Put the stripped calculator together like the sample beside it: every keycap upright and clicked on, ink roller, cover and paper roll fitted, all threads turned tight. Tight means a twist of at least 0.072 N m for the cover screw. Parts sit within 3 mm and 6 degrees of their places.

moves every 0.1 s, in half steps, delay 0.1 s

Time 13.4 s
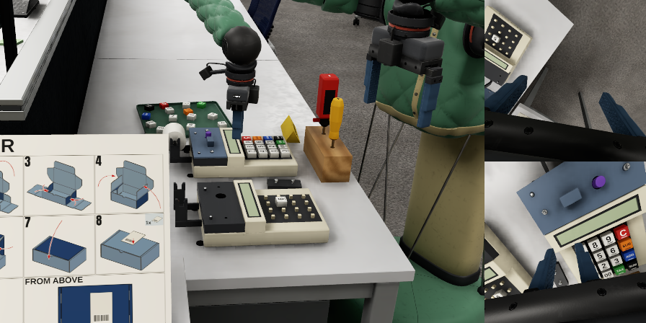C525 R504652612500600500513500599030e473572730 L567592498500600500554500416110e689569498

R451498597500512500500e504506596
R449496596500512500500e509506595
R445496597501512499500e513508593
R444498596501514499500
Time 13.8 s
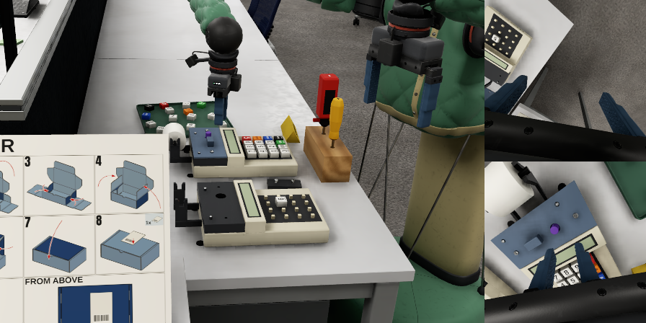C525 R494652633500600500521500598030e474572753 L567592498500600500554500416110e689570498

R444500596500514500500
R444498593501512501500
R442498591501512501500e524508579
R442498589500512500500e527506579
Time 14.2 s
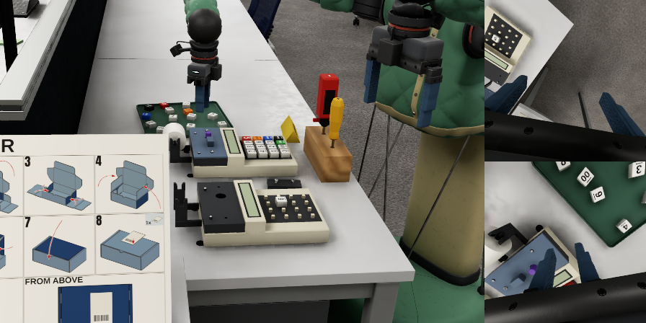C525 R481652653500600500531500595030e479575775 L567592498500600500554500416110e689570498

R441496590500512500500e528510572
R438498590500512500500e529514570
R436498589500512500500e529514562
R434500592500512500500e531516560
